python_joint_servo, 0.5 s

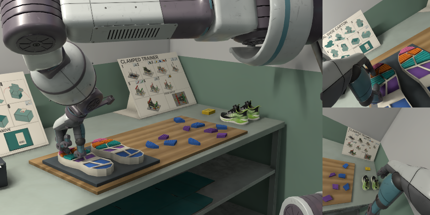R joints 72 48 -49 120 -130 96 -125, 651 -183 333, 0 0 -100, 100 0 0, 119, tips 21 -14 152, 30 130 154, 6 130 155. L joints 82 96 -106 119 31 -45 86, 462 586 53, 2 -4 -100, -85 -52 1, 17, tips 24 -32 133, 26 -83 135, 9 -55 79. Torso joints 556. Base. Camera -872 719 539, 92 -30 -24, -31 -95 0
right.servo_j([1.252, 0.837, -0.857, 2.097, -2.273, 1.675, -2.188])
right.gripper.move(0.119)
right.move_thumb(0.021, -0.014, 0.152)
right.move_index(0.030, 0.130, 0.154)
right.move_middle(0.006, 0.130, 0.155)
left.servo_j([1.430, 1.678, -1.850, 2.072, 0.538, -0.792, 1.509])
left.gripper.move(0.017)
left.move_thumb(0.024, -0.032, 0.133)
left.move_index(0.026, -0.083, 0.135)
left.move_middle(0.009, -0.055, 0.079)
torso.move(0.556)
base.move(0.000, 0.000, 0.000)

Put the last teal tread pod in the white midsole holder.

left.servo_j([1.442, 1.670, -1.809, 2.107, 0.575, -0.896, 1.469])
left.gripper.move(0.015)
left.move_thumb(0.024, -0.034, 0.133)
left.move_index(0.025, -0.083, 0.135)
left.move_middle(0.009, -0.054, 0.089)
